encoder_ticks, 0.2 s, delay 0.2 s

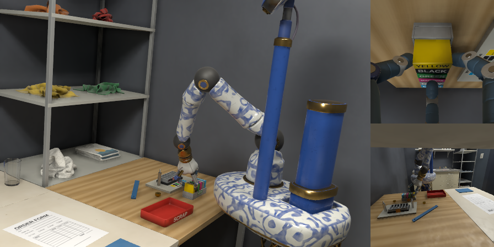R joints -58 47 -32 125 -18 21 59, 420 63 71, 18 -47 -86, 97 -9 25, 47, tips 0 -34 146, 30 18 147, -22 12 144. Torso joints 524. Base. Camera -920 1199 687, 77 -61 -19, -60 -79 10
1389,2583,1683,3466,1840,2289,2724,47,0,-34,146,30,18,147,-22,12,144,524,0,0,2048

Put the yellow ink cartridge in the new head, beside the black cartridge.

1392,2590,1686,3463,1841,2284,2725,32,0,-27,144,24,9,145,-21,12,144,524,0,0,2048
